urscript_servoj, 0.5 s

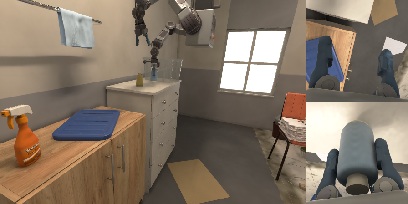R joints 103 -15 43 82 41 -18 -15, 357 11 1061, 0 0 -100, 42 -91 0, 52. L joints 144 -10 -51 117 -68 -38 -89, 325 279 1283, 0 -34 -94, -100 0 0, 72. Torso joints 736. Base. Camera -190 1254 1204, 39 -88 -28, -91 -41 3
servoj([1.7931, -0.2558, 0.7551, 1.4381, 0.7192, -0.3122, -0.2627]) # right
rq_move(71) # right
servoj([2.5050, -0.1732, -0.8929, 2.0404, -1.1836, -0.6667, -1.5456]) # left
rq_move(0) # left
set_torso([0.736])
set_base([0.000, 0.000, 0.0000])

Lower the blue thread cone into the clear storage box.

servoj([2.1840, -0.1357, 0.9559, 1.6246, 0.8344, -0.5725, -0.2216]) # right
rq_move(104) # right
